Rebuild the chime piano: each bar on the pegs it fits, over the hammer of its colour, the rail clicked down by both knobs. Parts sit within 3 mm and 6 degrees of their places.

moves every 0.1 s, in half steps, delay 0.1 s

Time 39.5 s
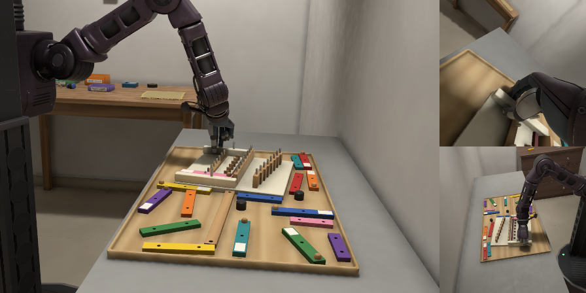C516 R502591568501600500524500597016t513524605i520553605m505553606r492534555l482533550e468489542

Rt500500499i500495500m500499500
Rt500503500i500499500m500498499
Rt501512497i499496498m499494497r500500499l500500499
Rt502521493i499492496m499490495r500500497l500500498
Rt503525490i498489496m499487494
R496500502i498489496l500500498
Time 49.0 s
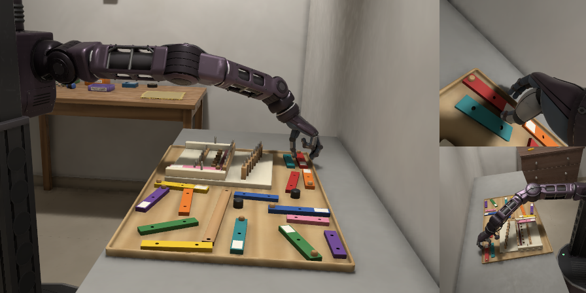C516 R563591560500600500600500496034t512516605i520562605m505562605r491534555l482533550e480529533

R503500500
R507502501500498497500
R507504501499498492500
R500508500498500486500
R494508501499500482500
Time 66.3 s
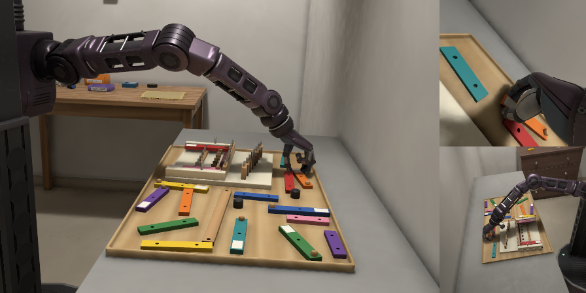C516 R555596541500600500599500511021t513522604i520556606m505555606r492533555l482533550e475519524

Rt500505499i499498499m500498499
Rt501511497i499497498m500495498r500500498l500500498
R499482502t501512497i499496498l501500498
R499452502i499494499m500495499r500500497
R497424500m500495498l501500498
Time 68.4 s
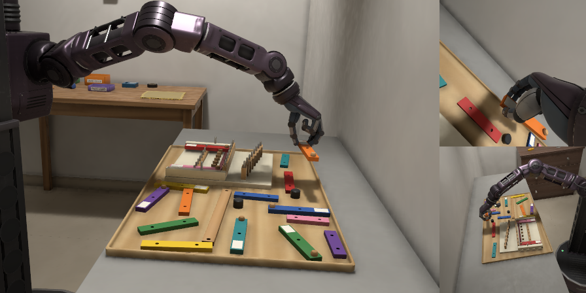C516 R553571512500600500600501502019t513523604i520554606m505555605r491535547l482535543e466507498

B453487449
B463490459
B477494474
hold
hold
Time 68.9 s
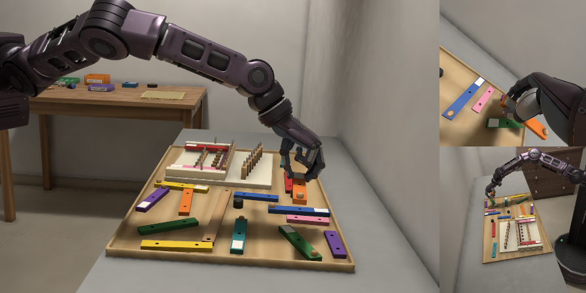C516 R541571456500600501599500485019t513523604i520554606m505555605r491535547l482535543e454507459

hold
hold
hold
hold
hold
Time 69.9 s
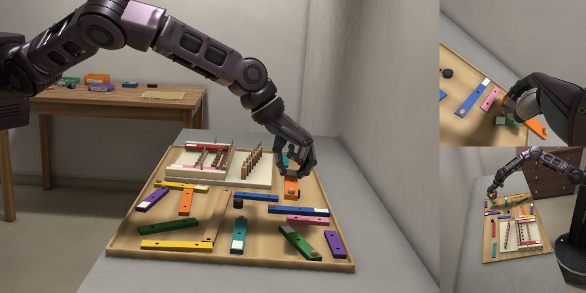C516 R538571465500600500599500486019t513523604i520554606m505555605r491535547l482535543e452501461

R438504614504490501500
R438502611504486501500
R438504611504484501500
R437504613504478501500
R437504613504472501500
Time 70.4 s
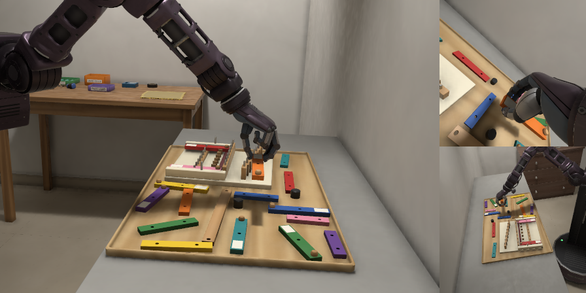C516 R523572492500600502600500495019t513523604i520554606m505555605r491535547l482535543e451484476

R439502610504466501500
R438502611504462501500
R440502613504454501500
R440504613504448501500
R439504610503440502500
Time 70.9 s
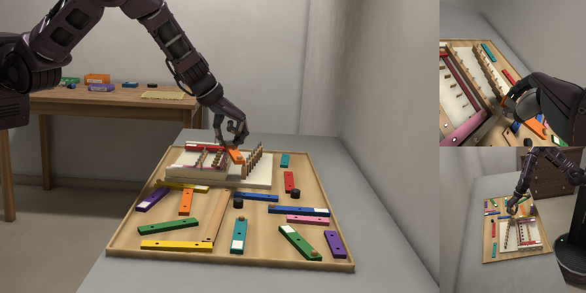C516 R508572520499600505597500525019t513523604i520554606m505555605r491535547l482535543e451485475

R438504611503432502500
R441502611503424502500
R441502614503418502500
R444500614503410502500e504462651
R444502611503406502500e508486633
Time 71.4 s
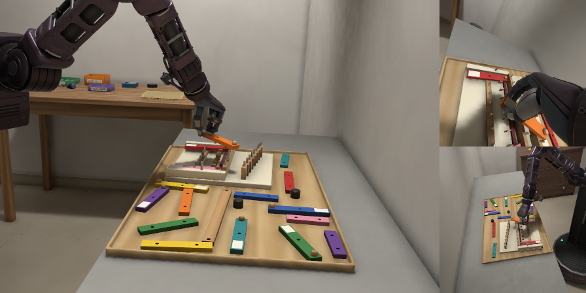C516 R493573548494600505566501576019t513523604i520554606m505555605r491535547l482535543e454481491

R452504584502422504500e513510584
R467506555500444503500e518520542
R483520528502470501500
R494538511
R499548502
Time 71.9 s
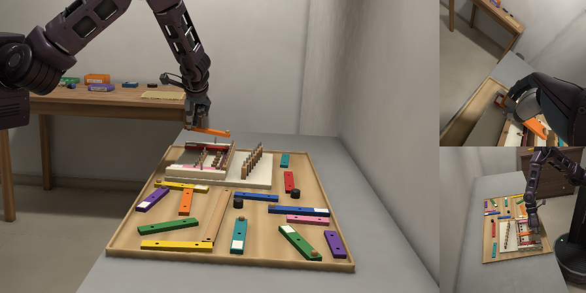C516 R483575566490600500515501599019t513523604i520554606m505555605r491535547l482535543e458482511

R500546500
R498530499
hold
hold
hold
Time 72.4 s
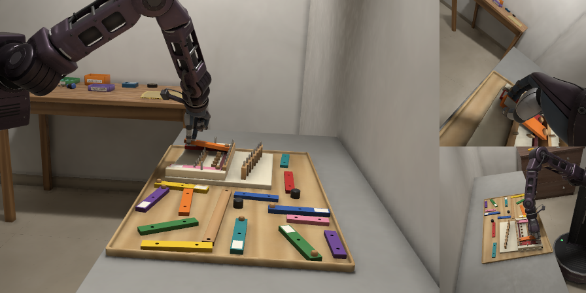C516 R483584566490599501513500599019t513523604i520554606m505555605r491535547l482535543e464489509

Ri499494498m500496499r500500502
hold
hold
Rr500499502
hold
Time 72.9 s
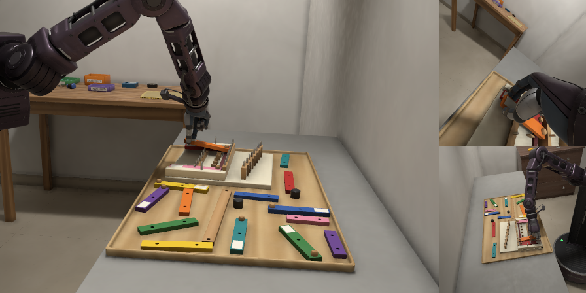C516 R483584566490599501513500599019t512523604i520554605m505555605r491535549l482535543e463489509

hold
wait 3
R494500501501500493500
R492500501501500486500
R493504499503500487500
R496506499
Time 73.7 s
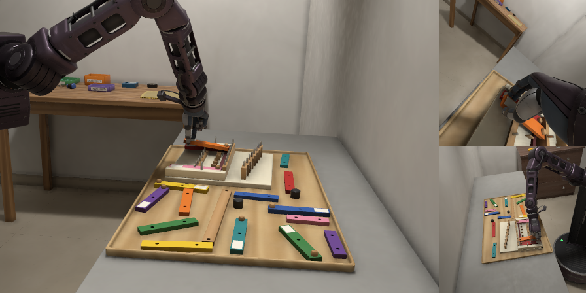C516 R482584567494600501513499599019t512523604i520554605m505555605r491534550l482535543e464489506

R497510500
R497510500
R498512499
R500510500
hold
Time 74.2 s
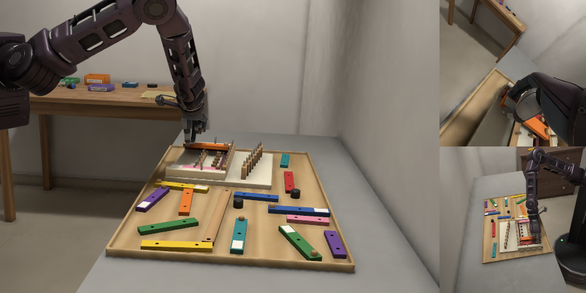C516 R482587566497600502513498599019t513523604i520554605m505554605r491534550l482535543e466493503

R499502502
hold
hold
R498492499
R498486499
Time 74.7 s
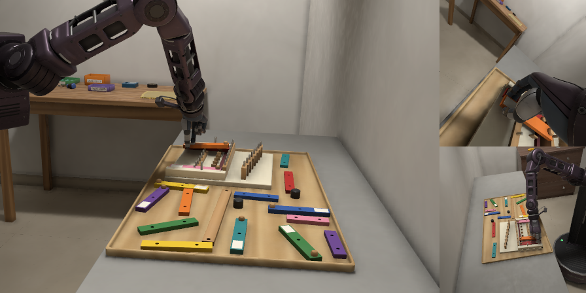C516 R482588566497600502513498599019t513523604i520554605m505554605r491534550l482535543e466493503

R497482500
R499484502
hold
R497500500
hold
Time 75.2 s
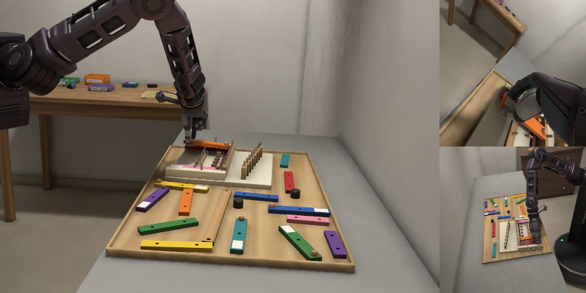C516 R482584566497600502513498599019t513523604i520554605m505555605r491534550l482535543e464490504

hold
hold
R500500500499500504500
R500502500499500507500
R500506500
R498510499
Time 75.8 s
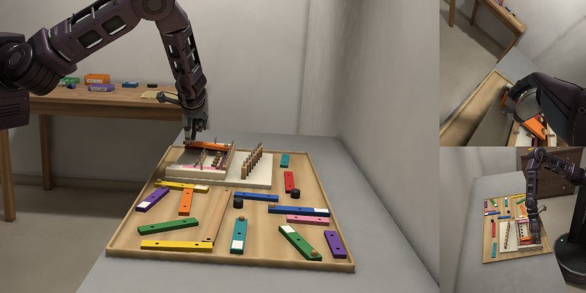C516 R482585566494600502513499599019t513523604i520554605m505555605r491534550l482535543e464490505

R498512499
R497510500
hold
hold
hold
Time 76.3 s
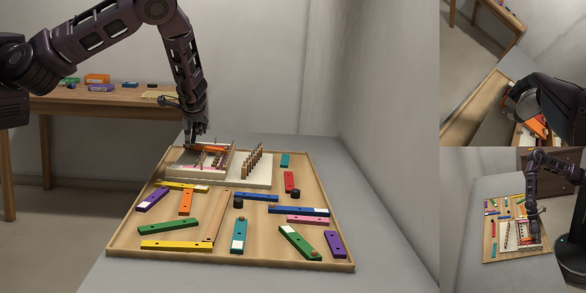C516 R482588566494600502513499599019t513523604i520554605m505555605r491534550l482535543e466493505

Rt501508498i499496499m500497499r500499501
R500500500t500503500i500499500m500499500r500499500
Rt500499500i500501500m500501500r500501500
Rt500497500i500503500m500503500r500501500
Rt500495500i500505500m500505500
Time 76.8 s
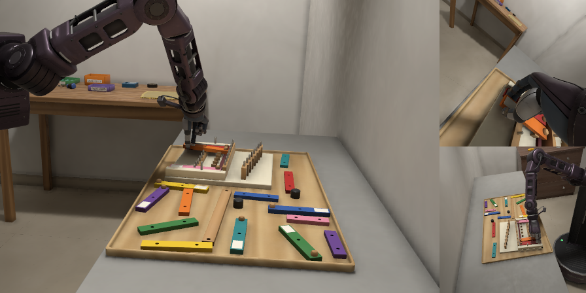C516 R482588566494600502513499599021t513522604i520555606m505555606r492533550l482535543e466493505

hold
Rt500498500m500503500
hold
R497494500
R497470500
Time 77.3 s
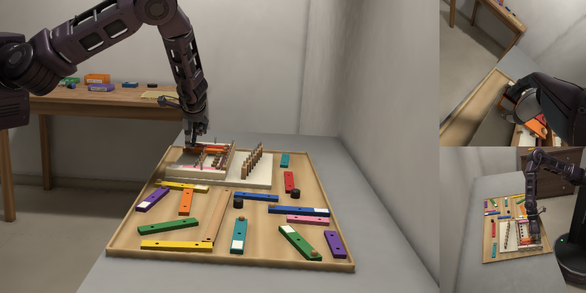C516 R482588566494600502513499599029t513518604i520560606m505560606r492534551l482535543e466493505

R497444500i500501500m500501500l500500501
R498440493500510500500r500500502
R501452483500526500500r500500504l500498504
R505474468500546500500l500499503
R507490455498564499500r500500502
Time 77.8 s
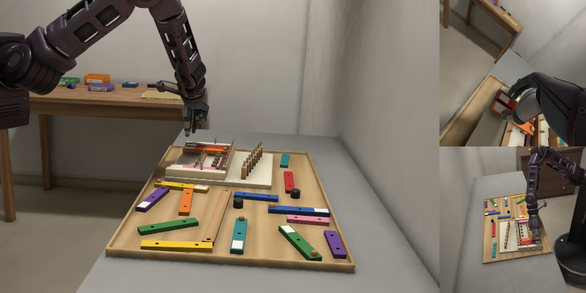C516 R482577565494600503520498598031t513518604i520561606m505561606r492534552l482534545e460484504

R507498449498572499500r500500501l501499502
R505500448498576499500r500500501l501499502
R507500449498576499500l501499502e505542425
R508500451498576499500e501530453
R508500451497576498500l500500501e501516476
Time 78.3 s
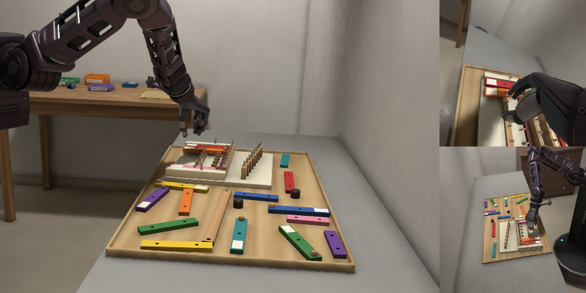C516 R485576553497600505572499569031t513518604i520561606m505561606r492534555l482532549e459490483

R508498451497576498500e503508492
R509498449497576500500e503502505
R509500449497576500500e505498514
R508500451497576500500e505496519
R510500452496576499500e505490527
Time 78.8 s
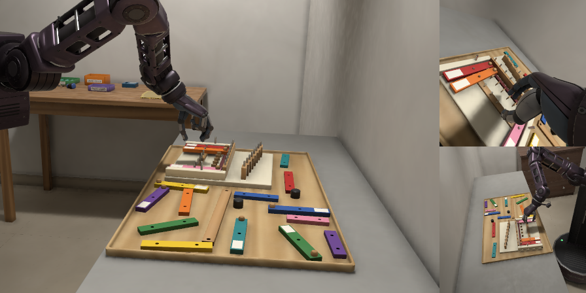C516 R487576540500600505600500510031t513518604i520561606m505561606r492534555l482532549e460492480

R510500452497576500500e498476542
R508500451497576500500e491462554
R508498451497576500500e489464553
R509498449497576500500e496482535
R509498449499576502500e501494521
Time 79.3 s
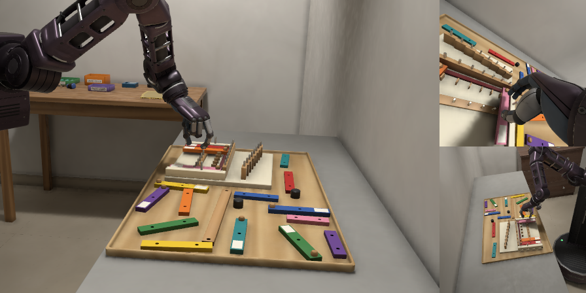C516 R490576527502600502585500447031t513518604i520561606m505561606r492534555l482532549e459486490

R509500449499576502500e499490527
R508498451499574502500e501494524
R508498451499574502500e505502514
R508498451499574502500e503502515
R508502451499572502500e506506512
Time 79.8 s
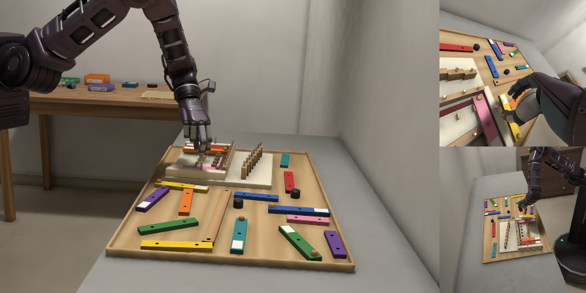C516 R492576514501600501533500406031t513518604i520561606m505561606r492534555l482532549e459485495

R507506455499568502500e511512509
R506516459499558502500e515514514
R504542472500540500500e524526519
R501564488500520500500
R498566496
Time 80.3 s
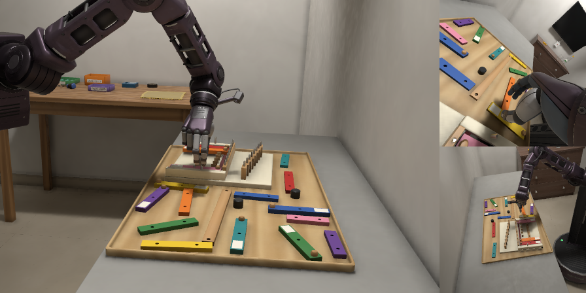C516 R494580503500600500481500402031t513518604i520561606m505561606r492534555l482532549e462488499

R498552499
R497528500
hold
hold
hold
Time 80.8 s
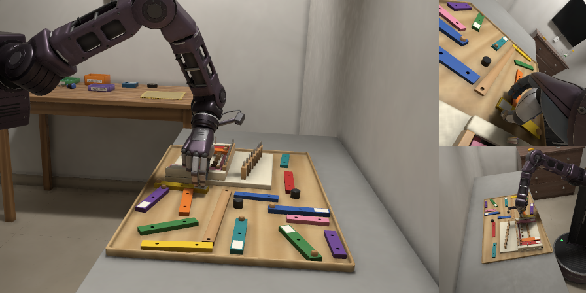C516 R494591503499600500478500403031t513518604i520561606m505561606r492534555l482532549e467495501

hold
R498508499
R498518499500500497500
R497524500
R497522500
R497514500
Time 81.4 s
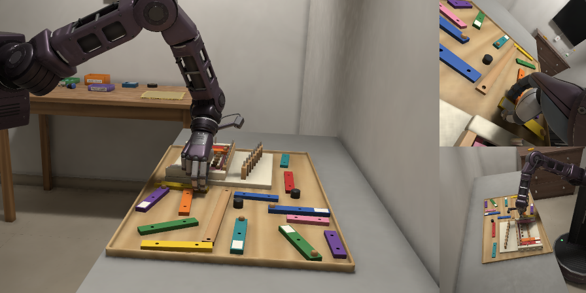C516 R494594502500600500478500402031t513518604i520561606m505561606r492534555l482532549e468497501

hold
hold
Rt500504501i500494500m500495500
hold
Rt500505500i500493500m500494500
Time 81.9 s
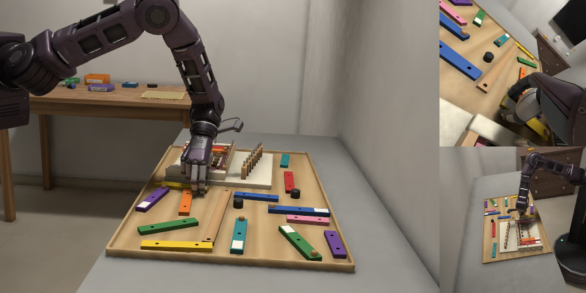C516 R494596502501600500478500402028t513519605i520559606m505560606r492534555l482532549e468498502

Rt500507500i500493500m500494500
Ri500493500m500494500
Rt500502499i500498499m500494499
Rt500507498i500496498m500498499
Rt501512497i499494498m500497498r500500498l500501499
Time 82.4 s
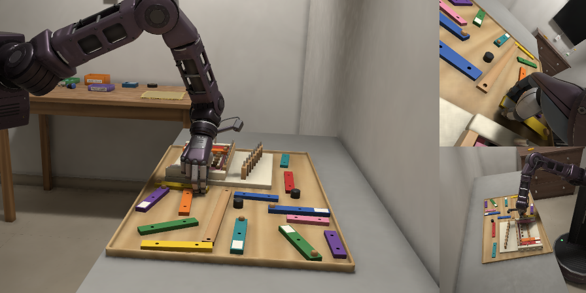C516 R494596502501600500478500402020t513520605i520553606m505553606r492534555l482532549e468498502

R499496502t501515496m500496498l501500498
R499472502r500500497
R499442502i499493498l501500498
R498416503500498500500t501512497m499494498r500500498l500500498
R496406505500492500500
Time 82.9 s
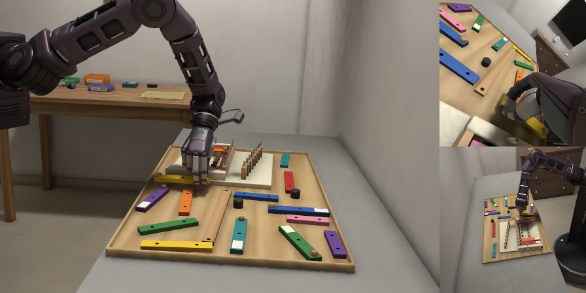C516 R494589503501600500478500402018t512522605i520553606m506554606r492534552l483533547e466494501

R493420515500472500500r500500498l500500498
R491444528498452499500
R489470540498438499500
R490490545498430499500r500500498l500501499e485486493
R489498547501426498500e492496481
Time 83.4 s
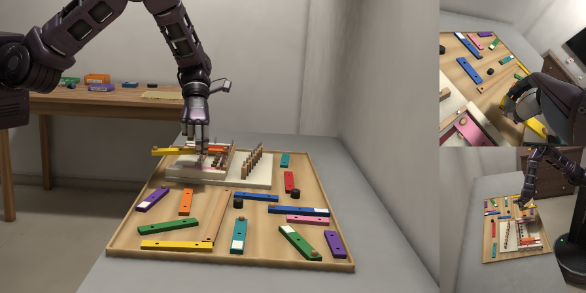C516 R493574509501600500513500401018t512522605i520553606m505554606r492534550l482533545e457482499

R489500547501424498500e497506465
R487500546501424498500e497504468
R487500546501424498500t502512497r500501499l500501499e498504470
R487500546501426498500e501514457
R489500547504424498500e500518454
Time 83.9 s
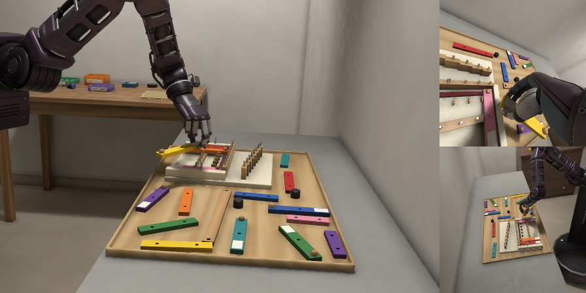C516 R490574520502600502572500430018t513522605i520553606m505554606r492534548l482534544e456482493

R490500545504426498500e498512460
R489498547503424500500t501512497r500501499
R487498549503424500500
R489500547503426500500
R490500545503426500500
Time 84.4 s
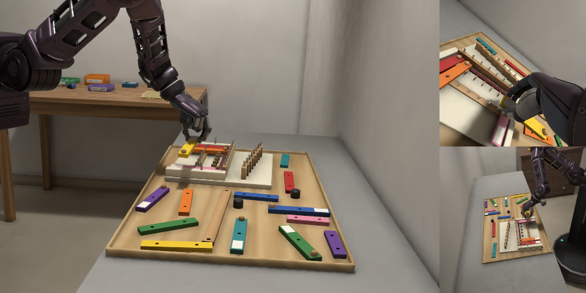C516 R488574532500600505599500489018t513522605i520553606m505554606r492535547l482535543e455484484

R490500545503426500500e492502481
R489498547503424500500
R489498547502424501500
R489498547502424501500
R490500545502426501500
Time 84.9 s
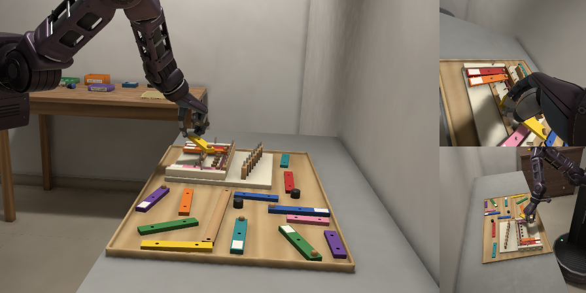C516 R485574544496600506585500552018t513522605i520553606m505554606r492535547l482535543e454485480

R490500545503424502500
R490500548503424502500
R490500548500426503500
R490500545500430503500e512494575
R490498538500444503500e514504554
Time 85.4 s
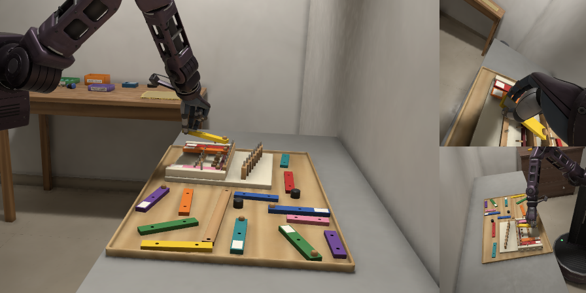C516 R483574555492600503536501593018t513522605i520553606m505554606r492535547l482535543e455480495

R491502524502462501500e514510531
R496518512502480501500e520520513
R496536505
R499548502
R498546499
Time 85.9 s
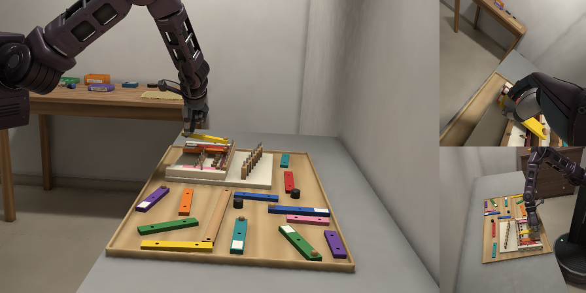C516 R482579559490599501512500599018t513522605i520553606m505554606r492535547l482535543e459483503

R498530499
hold
hold
hold
Rt500510497i499494498m500494497r499499502
hold
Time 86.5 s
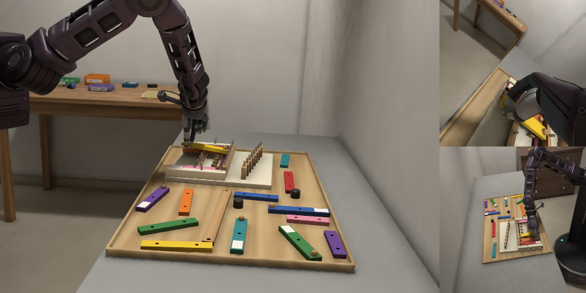C516 R482584559490599501512500599018t513522605i520553606m505554606r492535547l482535543e463489501

hold
Rt501511498m500495498r500499502
hold
Rt502512498
hold
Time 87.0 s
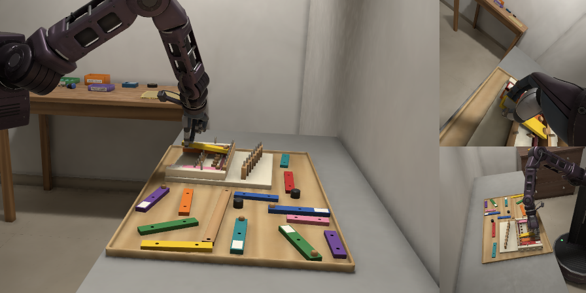C516 R482584559490599501512500599019t512521605i520552606m505553605r491534550l482535543e463489501

hold
hold
R498500503500502497500
R496500505498504496500
R495504503498504496500
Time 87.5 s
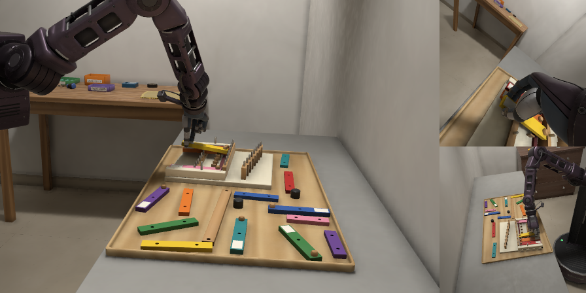C516 R482584559490599501513500599019t513521605i520552606m506553605r491533550l482535543e463489501

R496506502
R497510500
R500510500
R499510502
R497508500
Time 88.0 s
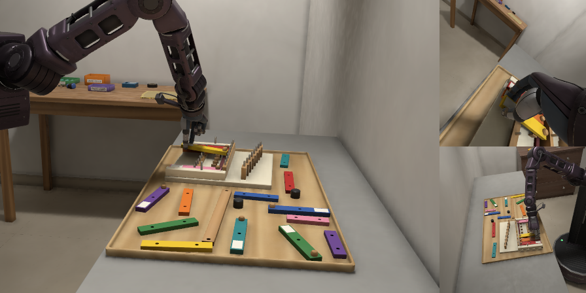C516 R482586560492600500515501599019t513521605i520552606m506553605r491533550l482535543e464490501

R497506500
hold
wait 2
Rt501506499i500497499m500497499
Rt501500500i500499500m500499500
Rt500498500i500502500m500502500
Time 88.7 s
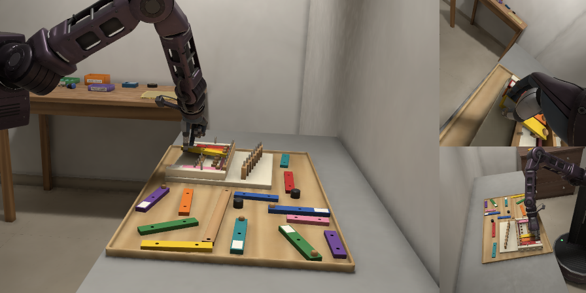C516 R482588560492600501515501599019t513521605i520553606m506553605r491533550l482535543e465492500

Rt500496500i500504500m500504500
Rt500493500i500510500m500509500r500500501l500500501
Rt500496499r500500502l500499503
Rt500499499i499505500l500499502
Rr500500502l501499504
